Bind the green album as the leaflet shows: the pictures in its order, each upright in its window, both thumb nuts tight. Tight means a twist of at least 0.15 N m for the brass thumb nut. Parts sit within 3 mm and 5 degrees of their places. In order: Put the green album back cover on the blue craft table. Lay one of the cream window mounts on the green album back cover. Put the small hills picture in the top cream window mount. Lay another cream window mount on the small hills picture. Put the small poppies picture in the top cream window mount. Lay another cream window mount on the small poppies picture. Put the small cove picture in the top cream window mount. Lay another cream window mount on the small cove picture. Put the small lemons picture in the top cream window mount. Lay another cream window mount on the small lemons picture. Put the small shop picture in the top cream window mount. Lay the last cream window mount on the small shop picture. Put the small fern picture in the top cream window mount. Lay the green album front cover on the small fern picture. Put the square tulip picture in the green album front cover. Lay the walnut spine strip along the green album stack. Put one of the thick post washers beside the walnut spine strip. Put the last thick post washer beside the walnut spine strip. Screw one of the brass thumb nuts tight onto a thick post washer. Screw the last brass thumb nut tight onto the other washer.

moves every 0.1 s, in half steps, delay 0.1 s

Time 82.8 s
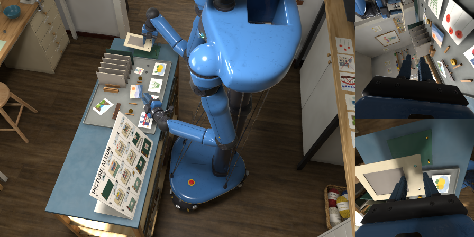C557 R463848615485599503598515485043e527814558 L463839507451516586467588465022e562810425

R516556553496500478500
R508544525499500488500
R503526508
hold
hold
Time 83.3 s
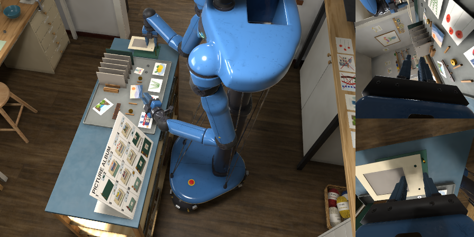C557 R466860625500600499599500485043e520811567 L463839507451516586467588465022e562810425

hold
hold
hold
hold
hold
hold
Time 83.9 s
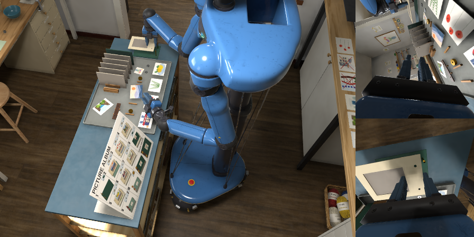C557 R466860625500600499599500485043e520811567 L463839507451516586467588465022e562810425

hold
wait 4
R512502499502500500500
R524504496
R528506496
R524508498
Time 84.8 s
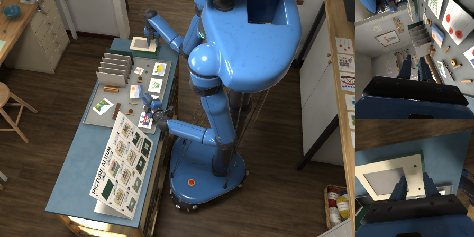C557 R469860624500600500599500485043e522812565 L463839507451516586467588465022e562810425

R514510499
R504512500
R500512500
R500512500
hold
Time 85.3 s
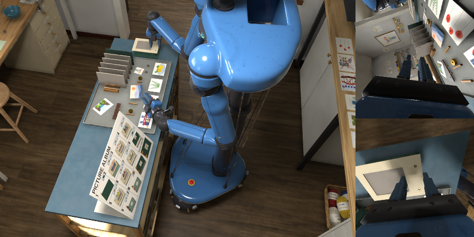C557 R472864624500600500599500485043e524813564 L463839507451516586467588465022e562810425

hold
hold
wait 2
R500504500
R500510500
R500522500
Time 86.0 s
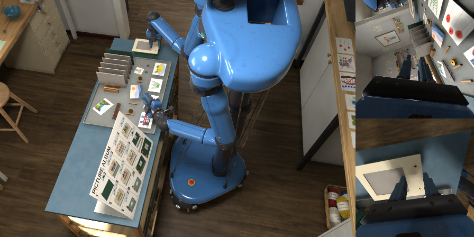C557 R472865624500600500599500485043e524813564 L463839507451516586467588465022e562810425

R500534500
R500540498
R500538498500500500513
R500522500
hold
